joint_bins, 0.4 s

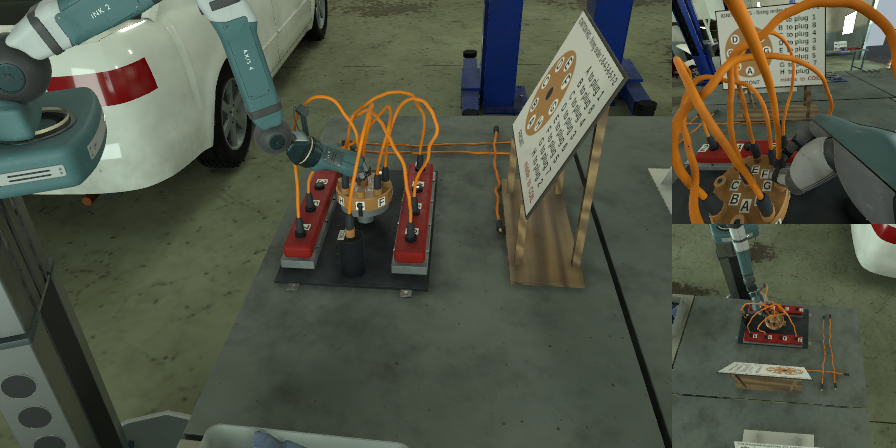R joints -5 60 109 -42 60, 651 85 1017, 40 56 -73, 77 -63 -6, 2, tips 16 35 124, 16 60 125, 7 45 63. Torso joints 887. Base. Camera 389 -1073 1660, 14 83 -55, 97 -22 -7

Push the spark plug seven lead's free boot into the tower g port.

127 131 124 132 130 0 128 128 128 128 128 128 128 128 128 128 128 128 128
